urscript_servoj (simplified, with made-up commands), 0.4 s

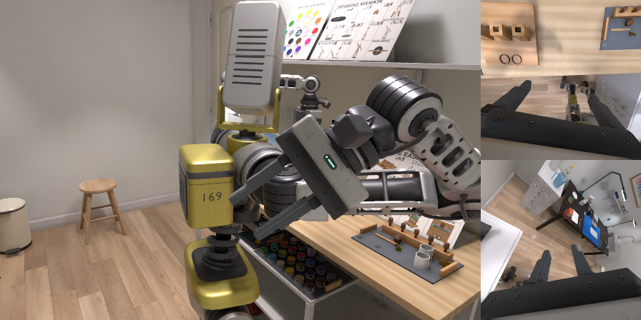R joints 97 30 44 123 35 72 -47, -96 -428 439, -78 16 -61, -50 43 75, 40. L joints -21 126 35 106 124 -89 33, 382 315 329, 0 0 -100, 0 -100 0, 110. Torso joints 473. Base. Camera -217 -762 612, 29 91 -29, 96 -29 3
right: servoj([1.6981, 0.5198, 0.7656, 2.1549, 0.6162, 1.2546, -0.8189])
right: rq_move(163)
left: servoj([-0.3645, 2.1927, 0.6057, 1.8497, 2.1670, -1.5539, 0.5749])
left: rq_move(0)
set_torso([0.473])
set_base([0.000, 0.000, 0.0000])

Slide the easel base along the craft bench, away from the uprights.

right: servoj([1.8026, 0.4031, 0.9769, 2.1196, 0.8403, 1.3974, -0.7876])
left: servoj([-0.3638, 2.1931, 0.6060, 1.8492, 2.1675, -1.5548, 0.5747])
